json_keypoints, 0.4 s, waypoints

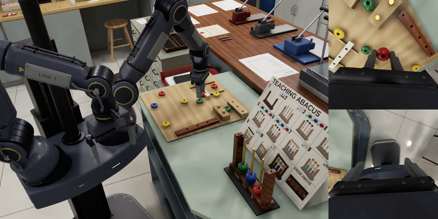R 308 16 1040, 0 0 -100, 0 -100 0, 110. L 56 609 855, 0 1 -100, 38 -92 -1, 35. Base. Camera 927 -244 1613, -67 48 -57, 63 77 -9
{"right": {"points": [308.2, 16.4, 1159.6, 308.1, 81.0, 1039.4, 308.1, -49.0, 1039.8]}, "left": {"points": [56.5, 608.4, 975.1, 67.0, 583.8, 855.0, 45.9, 634.3, 855.3]}, "base": [0.0, 0.0, 0.000]}

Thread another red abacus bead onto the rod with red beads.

{"right": {"points": [308.4, 16.0, 1159.5, 308.3, 81.0, 1039.5, 308.3, -49.0, 1039.6]}, "left": {"points": [153.8, 584.1, 1003.5, 158.9, 563.0, 883.4, 148.1, 606.4, 883.7]}}
